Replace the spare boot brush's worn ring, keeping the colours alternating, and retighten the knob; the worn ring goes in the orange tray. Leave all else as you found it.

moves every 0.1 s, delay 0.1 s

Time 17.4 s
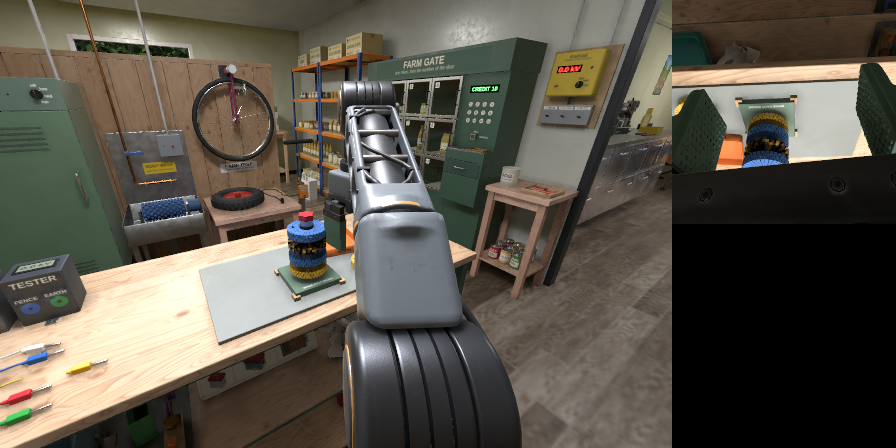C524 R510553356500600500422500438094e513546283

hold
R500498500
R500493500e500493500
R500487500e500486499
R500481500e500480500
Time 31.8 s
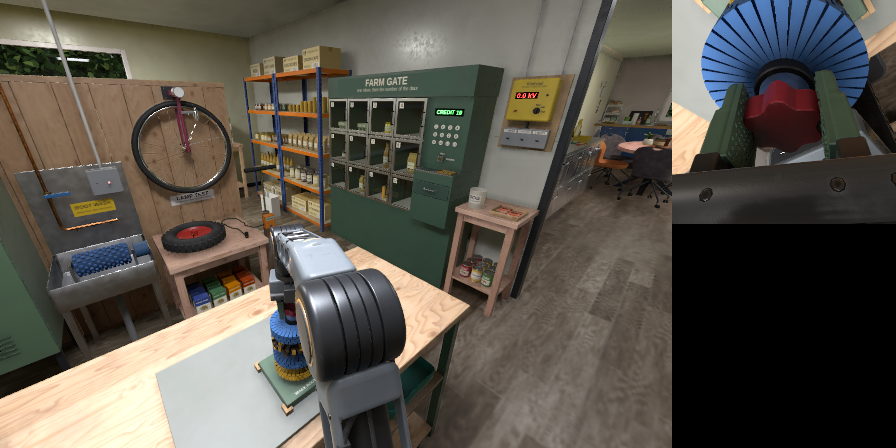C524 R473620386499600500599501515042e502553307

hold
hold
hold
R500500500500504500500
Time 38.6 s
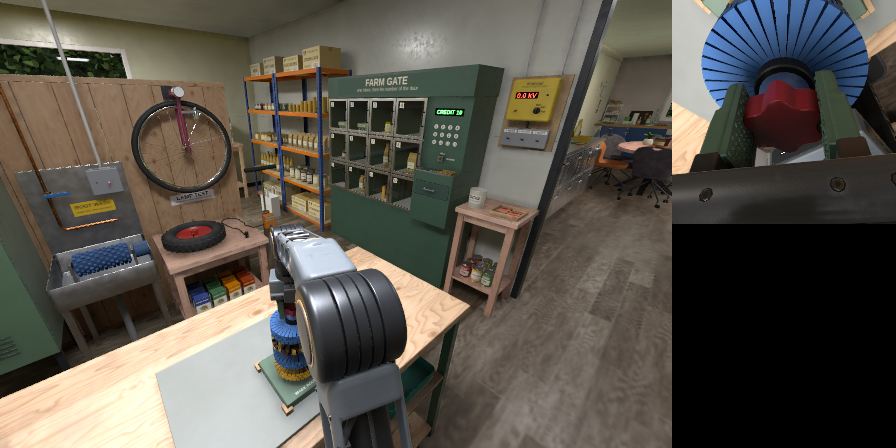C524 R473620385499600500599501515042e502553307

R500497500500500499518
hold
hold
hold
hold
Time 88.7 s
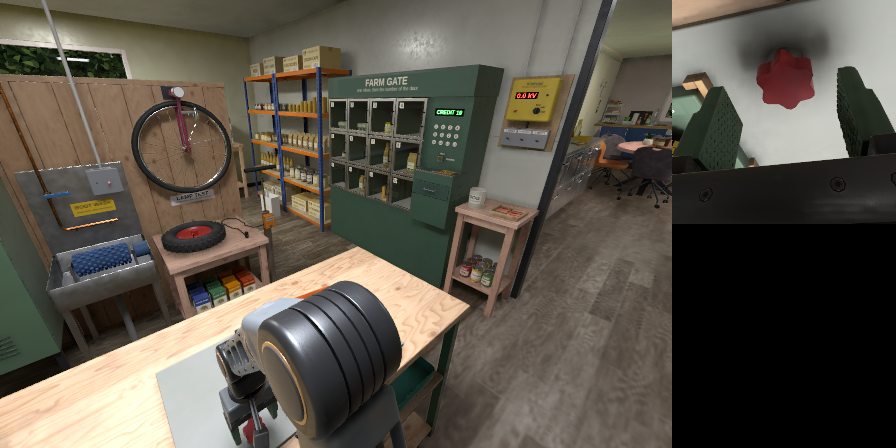C524 R456656343500600500422500437068e497550296

R496521505
R498526503
R499522502
R500515501
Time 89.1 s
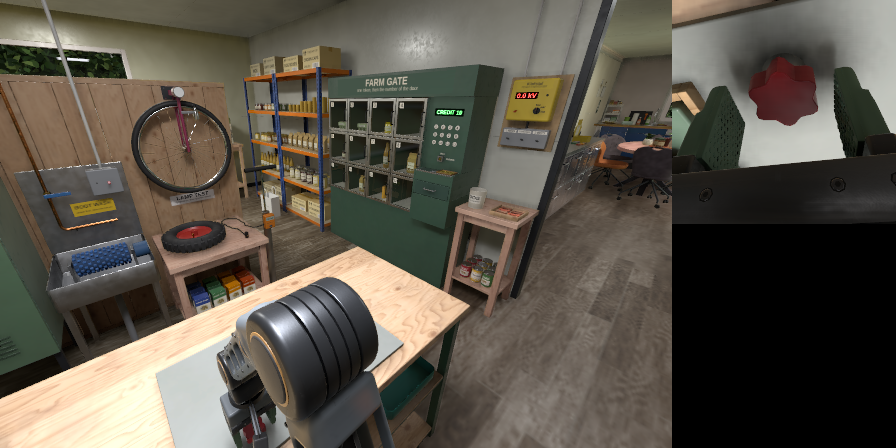C524 R455666344500600499422500437062e492553302

R500507500
hold
hold
R500499500501501500468
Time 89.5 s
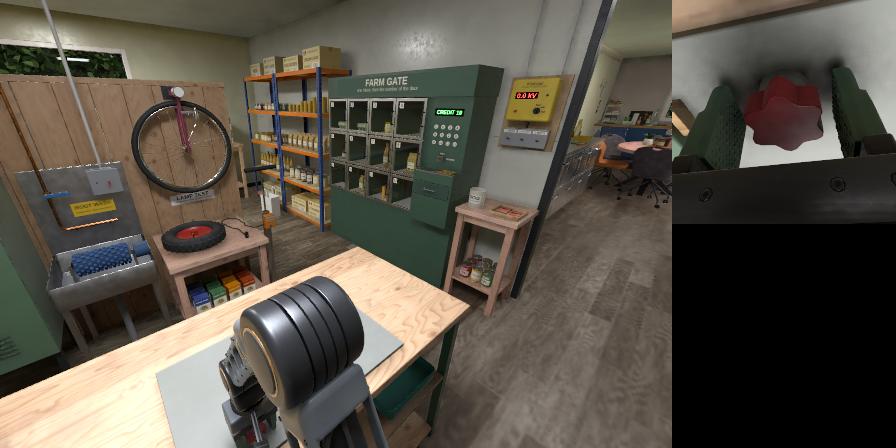C524 R455669344500600500422500437062e491554303

hold
R500500500500500500500
hold
R500500500
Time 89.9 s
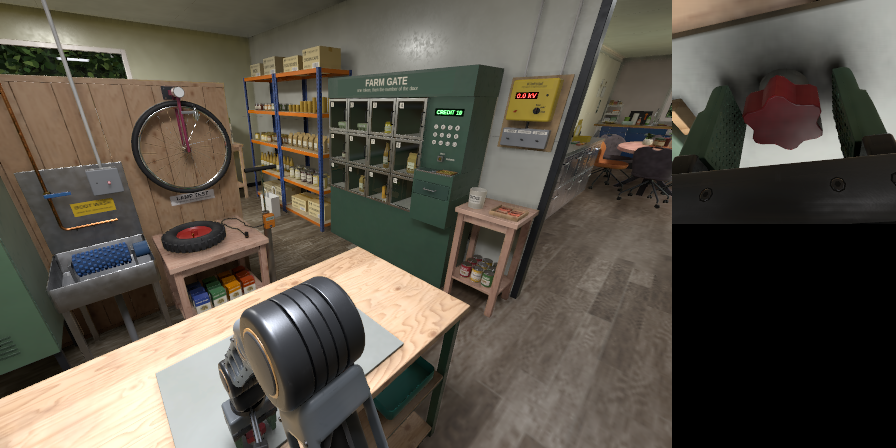C524 R455668344500600500422500437054e491554303

hold
hold
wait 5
R500500499
hold
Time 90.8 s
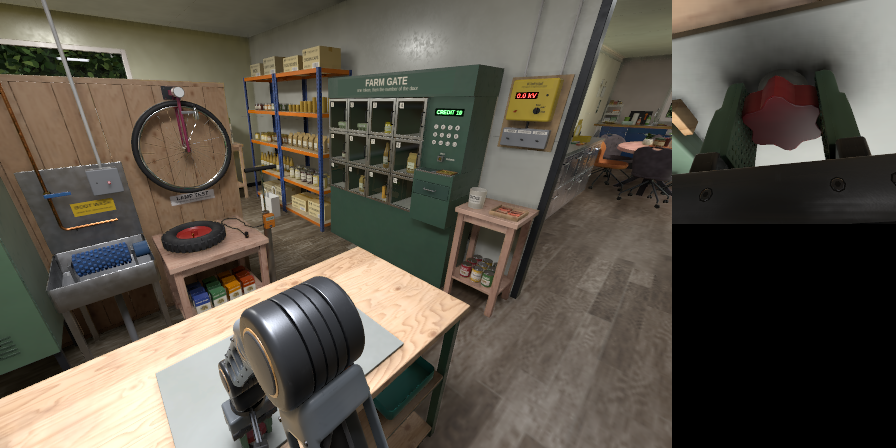C524 R455668344500600500422500437042e491554303

hold
hold
R500492500500498500500
R500482500500493500500
R501469501500478500500
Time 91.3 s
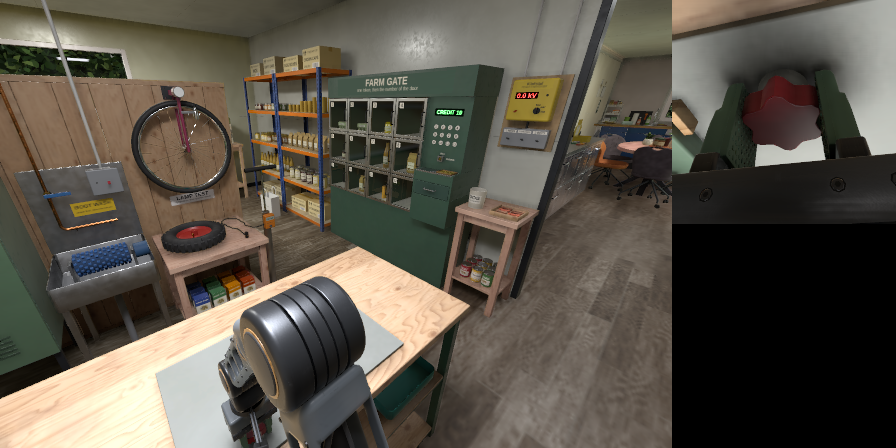C524 R455666344500600500424500435042e493552301

R502458504500464500500
R504451507500454500500
R505448511499450500500
R507449516499448500500
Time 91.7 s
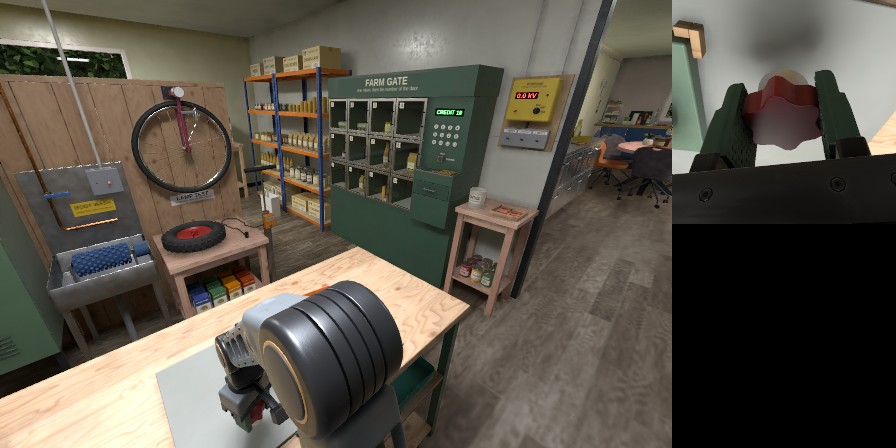C524 R456648346500600500469500405042e501548292

R509451520500448500500
R511454526500448500500
R513457530500448500500
R516462535500448500500
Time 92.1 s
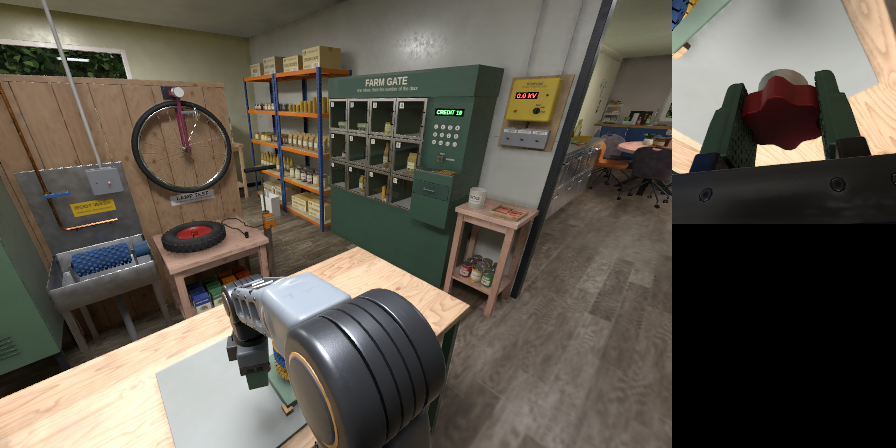C524 R460627356500600500543500410042e505547290

R518467539500448500500
R519474543500448500500
R519482544500450500500
R517491539500456501500
